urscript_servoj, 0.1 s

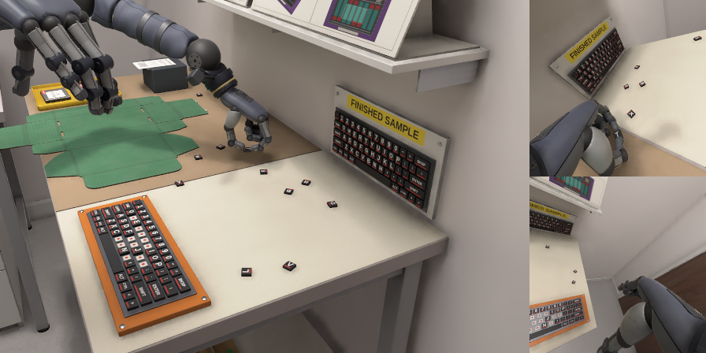R joints 110 13 -81 96 -106 96 -99, 517 35 313, 0 0 -100, 100 0 0, 96, tips 15 -12 123, 21 106 124, 4 106 125, -13 107 122, -28 104 102. L joints 93 80 -113 85 92 -32 14, 545 517 27, 2 -13 -99, -99 -11 0, 4, tips 18 -32 106, 18 -59 108, 6 -43 71, -10 -40 63, -21 -39 57. Torso joints 680. Base. Camera 891 -382 485, -29 83 -47, 95 32 0
servoj([1.9189, 0.2343, -1.4170, 1.6829, -1.8499, 1.6819, -1.7312]) # right
rq_move(0) # right
set_thumb([0.015, -0.012, 0.123]) # right
set_index([0.021, 0.106, 0.124]) # right
set_middle([0.004, 0.106, 0.125]) # right
set_ring([-0.013, 0.107, 0.122]) # right
set_little([-0.028, 0.104, 0.102]) # right
servoj([1.6163, 1.4012, -1.9728, 1.4849, 1.5982, -0.5563, 0.2373]) # left
rq_move(245) # left
set_thumb([0.018, -0.032, 0.106]) # left
set_index([0.018, -0.059, 0.108]) # left
set_middle([0.006, -0.043, 0.071]) # left
set_ring([-0.010, -0.040, 0.063]) # left
set_little([-0.021, -0.039, 0.057]) # left
set_torso([0.680])
set_base([0.000, 0.000, 0.0000])

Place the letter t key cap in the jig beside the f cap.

servoj([1.9184, 0.2337, -1.4174, 1.6813, -1.8506, 1.6811, -1.7321]) # right
servoj([1.6472, 1.4262, -1.9651, 1.7235, 1.1860, -0.6547, 0.7769]) # left
rq_move(254) # left
set_thumb([0.018, -0.034, 0.104]) # left
set_index([0.019, -0.054, 0.106]) # left
set_middle([0.006, -0.043, 0.069]) # left
set_ring([-0.010, -0.040, 0.061]) # left
set_little([-0.021, -0.040, 0.055]) # left
